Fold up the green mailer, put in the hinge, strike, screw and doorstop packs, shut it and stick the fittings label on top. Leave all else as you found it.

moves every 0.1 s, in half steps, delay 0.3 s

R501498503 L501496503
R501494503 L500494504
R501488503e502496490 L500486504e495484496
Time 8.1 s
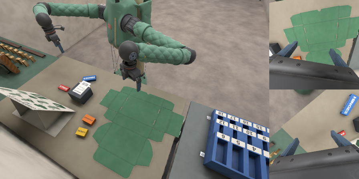C550 R351639477500600500566500425110e293603589 L491635375500600500566500425110e585634438

R500478504e502486490 L500476504e495472496
R500468504e502476490 L501466503e495462496
R501462503e503468488 L501462503e495456496
R501452503e503462488 L499452502e495450496
R501444503e503456488 L498444504e493444495
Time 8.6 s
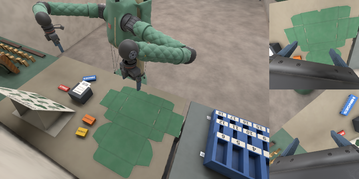C550 R351637477500600500566500425110e293600589 L491633375500600500566500425110e585632438

R498442504e505454489 L500440504e493442495
R498448504e505460489 L500446504e495446496
R501462503e503470488 L500462504e495458496
R501464503e503470488 L501462503e495460496
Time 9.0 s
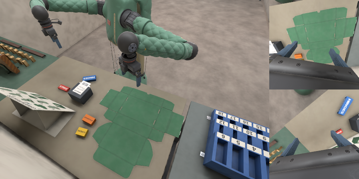C550 R351628477500600500566500425110e293591589 L490623375500600500566500425110e585623438

R501462503e503468488 L501458503e495456496
R500460504e502468490 L500460504e495454496
R500460504e503468488 L500460504e495454496
R500460504e503470488 L500460504e495456496
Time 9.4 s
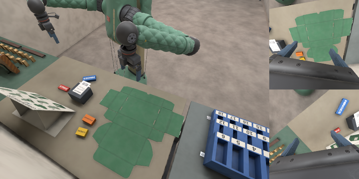C550 R351618477500600500566500425110e294582589 L491614375500600500566500425110e585614438

R501460503e503468488 L499458502e493454495
R501460503e503466488 L499458502e493454495
R501460503e503466488 L501460503e495454496
R501460503e503468488 L500458504e497454497
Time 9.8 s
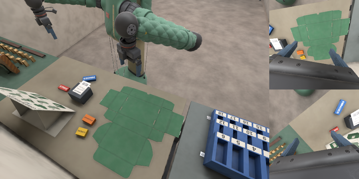C550 R351610477500600500566500425110e294574589 L491606375500600500566500425110e585606438

R500460504e503468488 L500458504e495454496
R500462504e503470488 L500460504e495456496
R498462504e503470488 L500462504e495456496
R499458502e503468488 L500458504e493454495
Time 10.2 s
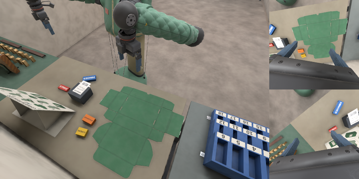C550 R351602477500600500566500425110e294566589 L491598375500600500566500425110e585598438

R501460503e503468488 L501460503e495456496
R501462503e503468488 L501460503e495454496
R500462504e503468488 L500460504e495454496
R500458504e503468488 L500458504e493454495
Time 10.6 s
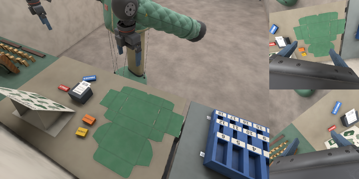C550 R351594477500600500566500425110e294558589 L491590375500600500566500425110e585590438

R500460504e503470488 L500458504e493456495
R501462503e504470486 L500462504e493456495
R501464503e504470486 L498464504e495456496
R501464503e503470488 L501464503e495456496
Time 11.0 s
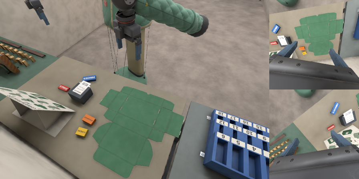C550 R351586477500600500566500425110e294550589 L491582375500600500566500425110e585582438

R500470504e501474487 L501468503e495460496
R500480504e501482487 L500476504e497466497
R500488504
hold
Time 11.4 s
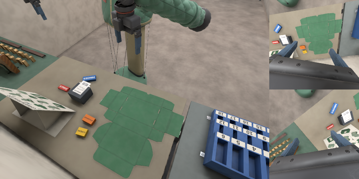C550 R351579477500600500566500425110e294542589 L491574375500600500566500425110e585574438

hold
hold
hold
hold
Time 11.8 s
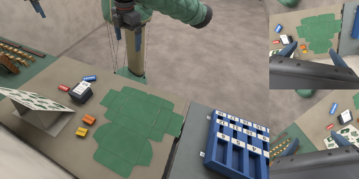C550 R351576477500600500566500425110e293539589 L491572375500600500566500425110e586571438

B500502501
B499505502
B498508503
B498513505
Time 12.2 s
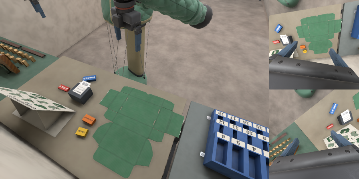C550 R351576477500600500566500425110e293539589 L491572375500600500566500425110e586571438

B497517508
B496521509
B495524510
B495528512
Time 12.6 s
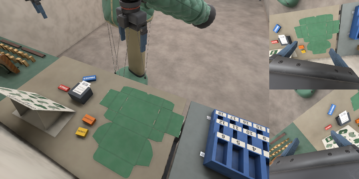C550 R356576473500600500567500426110e296539585 L497572373500600500567500426110e590571437

B494532514
B493534515
B492537516
B492540517
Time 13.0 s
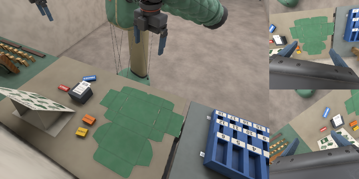C550 R369576462500600500569500428110e305539573 L514572367500600500570500428110e604571435

B492542518
B492543519
R498498504 B491545520
B490548521
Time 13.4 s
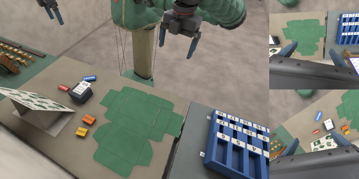C550 R393576445500600500573500432110e324539550 L543572358500600500573500432110e630571431

B490549521
B490550521
B490549521
B490551522
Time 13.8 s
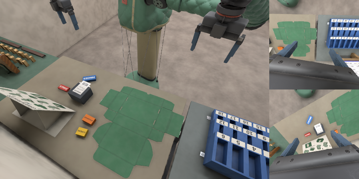C550 R415576430500600500577500436110e338539534 L569572351500600500577500436110e650571429

B490550522
B490548521
B490549521
B491546519
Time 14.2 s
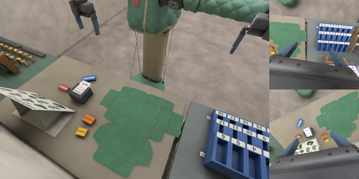C550 R448576412500600500581500442110e366539508 L607572344500600500581500442110e685571427

B491544519
B491543519
B492540518
B493539517
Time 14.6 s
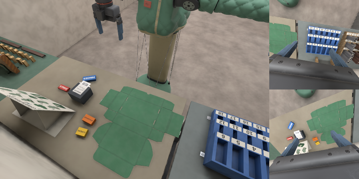C550 R476576398500600500585500447110e389539489 L639572340500600500585500447110e712571428

B493535515
B493533514
B494529512
B495525511
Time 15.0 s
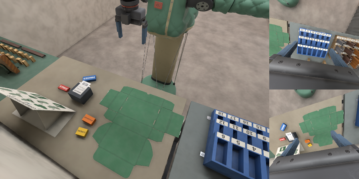C550 R500576388500600500587500451110e408539475 L665572339500600500587500451110e734571430

B496522510
B497518508
B498515506
B498511504
